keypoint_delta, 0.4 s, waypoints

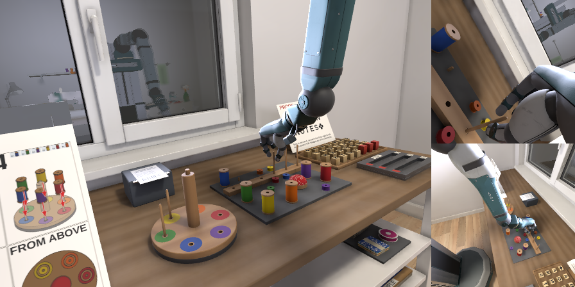R 150 243 717, 8 93 36, -63 -23 74, 6, tips 15 32 124, 15 62 125, 6 44 74. Base. Camera 323, -2 26 97, 100 9 0

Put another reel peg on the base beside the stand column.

R500511499503501497497499503t500500500i500500500m500500499 B500500500
